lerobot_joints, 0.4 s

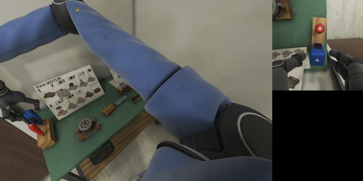R joints 107 -4 -112 78 -70 16 85, 810 220 219, 8 0 -100, 4 100 0, 65, tips 0 -45 177, 15 43 178, -15 43 178. Torso joints 755. Base. Camera 123 -52 756, 57 -45 -69, -62 -79 0
{"j1.pos": 107.2, "j2.pos": -3.9, "j3.pos": -112.3, "j4.pos": 78.1, "j5.pos": -69.8, "j6.pos": 16.5, "j7.pos": 84.6, "grip.pos": 43, "thumb_x.pos": 0.0, "thumb_y.pos": -44.9, "thumb_z.pos": 176.8, "index_x.pos": 15.2, "index_y.pos": 43.1, "index_z.pos": 178.3, "middle_x.pos": -15.2, "middle_y.pos": 43.0, "middle_z.pos": 178.3, "t1.pos": 755.3, "forward.pos": 0.0, "left.pos": 0.0, "turn_left.pos": 0.0}

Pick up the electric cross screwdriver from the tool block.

{"j1.pos": 105.8, "j2.pos": -3.9, "j3.pos": -112.7, "j4.pos": 78.2, "j5.pos": -69.1, "j6.pos": 15.0, "j7.pos": 84.8, "grip.pos": 43, "thumb_x.pos": 0.0, "thumb_y.pos": -45.0, "thumb_z.pos": 176.8, "index_x.pos": 15.2, "index_y.pos": 43.4, "index_z.pos": 178.4, "middle_x.pos": -15.2, "middle_y.pos": 43.4, "middle_z.pos": 178.3, "t1.pos": 755.5, "forward.pos": 0.0, "left.pos": -0.1, "turn_left.pos": 0.0}
